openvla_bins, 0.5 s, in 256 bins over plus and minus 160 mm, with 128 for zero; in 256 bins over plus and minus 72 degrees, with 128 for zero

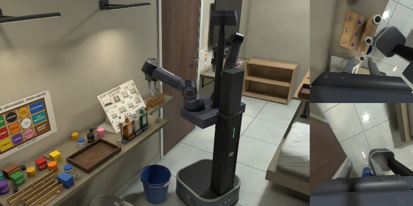R 597 -306 2550, 2 91 41, 59 32 -74, 55. L -21 -129 2243, 2 91 41, 93 13 -33, 40. Base. Camera 982, -2 -91 -41

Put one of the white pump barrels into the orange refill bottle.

128 128 128 128 128 128 128 129 138 132 128 129 128 0 128 128 128
